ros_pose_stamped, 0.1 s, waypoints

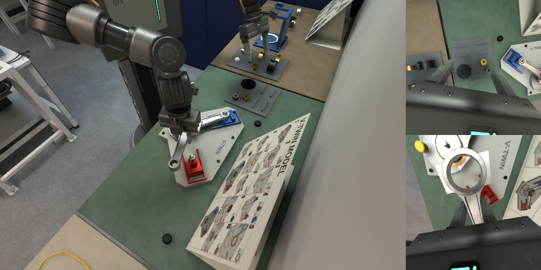R 607 -101 142, 0 0 -100, 72 69 0, 32. L 454 334 198, 41 4 -91, 9 -100 0, 87. Base. Camera 984 -255 705, -51 31 -81, 55 84 -3
right_pose: {position: {x: 0.6066, y: -0.1012, z: 0.1421}, orientation: {x: 0.394, y: 0.919, z: -0.001, w: 0.001}}
right_gripper: {position: 0.0321}
left_pose: {position: {x: 0.4537, y: 0.3344, z: 0.1979}, orientation: {x: -0.977, y: -0.043, z: -0.210, w: 0.009}}
left_gripper: {position: 0.0869}
base: {forward: 0.0000, left: 0.0000, turn_left: 0.000}

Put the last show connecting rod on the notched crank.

right_pose: {position: {x: 0.5751, y: -0.0690, z: 0.1506}, orientation: {x: 0.256, y: 0.967, z: -0.001, w: 0.000}}
right_gripper: {position: 0.0003}
left_pose: {position: {x: 0.4536, y: 0.3336, z: 0.1982}, orientation: {x: -0.977, y: -0.039, z: -0.211, w: 0.009}}
